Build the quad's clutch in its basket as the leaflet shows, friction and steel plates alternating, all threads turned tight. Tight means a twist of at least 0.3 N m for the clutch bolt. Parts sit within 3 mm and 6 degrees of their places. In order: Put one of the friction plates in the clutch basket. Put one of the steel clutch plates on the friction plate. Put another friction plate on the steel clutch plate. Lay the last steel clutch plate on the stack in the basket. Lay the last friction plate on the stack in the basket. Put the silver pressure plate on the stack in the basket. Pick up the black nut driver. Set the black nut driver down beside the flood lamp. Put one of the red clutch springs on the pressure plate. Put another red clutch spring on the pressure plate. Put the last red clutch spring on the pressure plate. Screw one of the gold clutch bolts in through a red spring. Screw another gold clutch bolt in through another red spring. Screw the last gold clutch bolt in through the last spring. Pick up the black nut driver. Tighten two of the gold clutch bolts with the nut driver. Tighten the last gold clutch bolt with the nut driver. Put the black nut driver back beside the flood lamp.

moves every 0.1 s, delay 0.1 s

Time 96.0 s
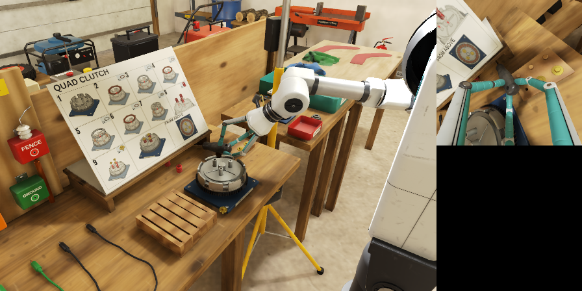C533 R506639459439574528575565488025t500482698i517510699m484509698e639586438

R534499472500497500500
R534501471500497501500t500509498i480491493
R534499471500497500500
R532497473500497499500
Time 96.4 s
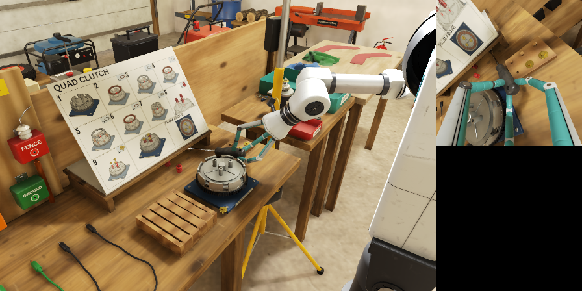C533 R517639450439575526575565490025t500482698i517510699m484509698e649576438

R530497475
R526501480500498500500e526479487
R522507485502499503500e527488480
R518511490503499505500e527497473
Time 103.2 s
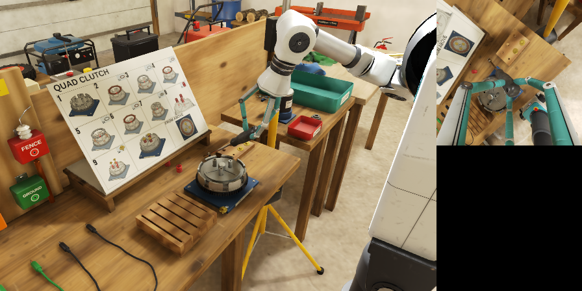C533 R523613443473595512585530457023t500483698i516508698m484510698e623578451

Rt500521492i467483485m531482486
Rt500522492i466483484m532482485
Rt500523491i465482483m533481484
Rt500524491i463482482m535480483
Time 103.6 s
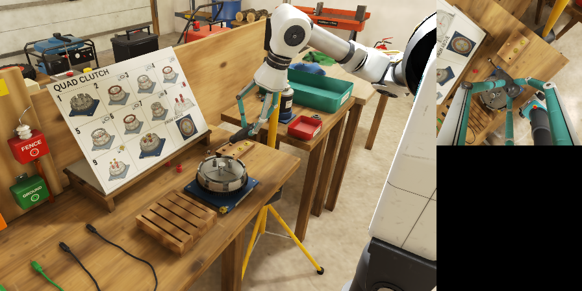C533 R523612443474596512585528456022t500484698i516508698m484510698e621576452

R499498498t500525491m536480482
R496498493501503501500t500525490i461481481m537479481e498496502
R491498486501505501500t500526490i460480480m539478480e490495505
R486497479501508501500m538479481e481495508
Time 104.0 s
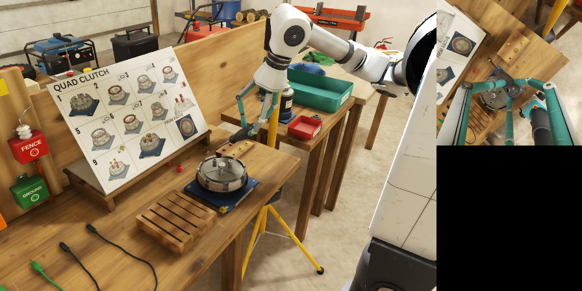C533 R522612442474596513584529455022t500484697i516509698m484510698e619576453

R482497474501510501500e471498508
R480497472502511501500e466500508
R479497471502511501500e463500507
R479497470502510502500e462500505
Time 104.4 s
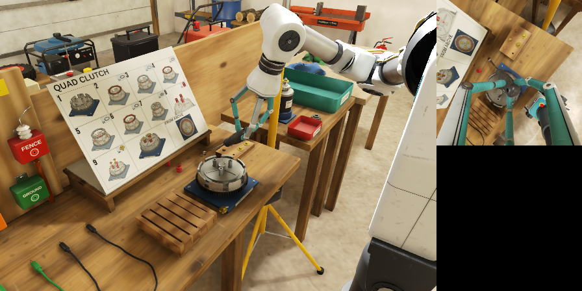C533 R517611435475595516579530447022t500485697i516509698m484510699e611576455

R479498470503510502500i459481479e460499504
R480499470503510502500e460499503
R480499470503510503500e460498501
R481500470504510503500t500525490m539480480e459497500
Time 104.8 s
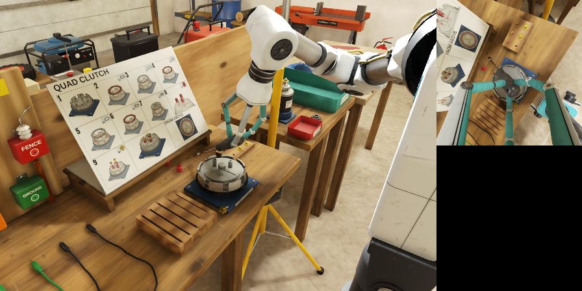C533 R509611425475594523572533439022t500485697i515510698m484510699e594577456

R481502469505510504500e459496499
R482503469505509505500e459495496
R482505468506508505500e460496496
R483507468506507506500e460492496
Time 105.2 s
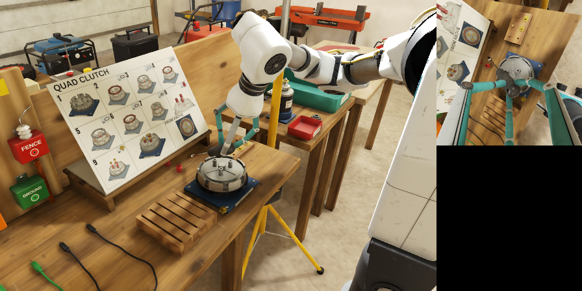C533 R504612418474592529564539434022t500485697i515510698m484510699e583576455

R484509468507507506500t500524491m540481480e458486497
R485510469507507506500e456480497
R485512470507507506500e455477496
R485514471506507506500i459481479e454477493
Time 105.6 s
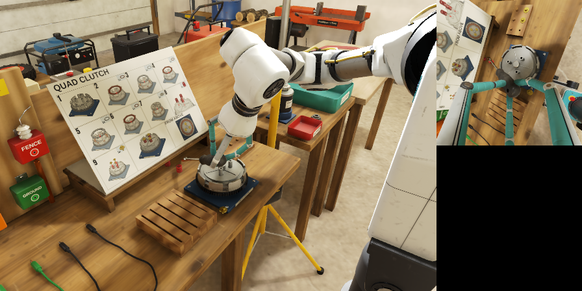C533 R498616408471587539555549432022t500485697i515510698m484510699e564572453

R485516472506507506500e454478490
R485517474505507506500e455479486
R484518475505508505500e455482482
R484519477504509504500t500523491i459482479m541481479e457486479
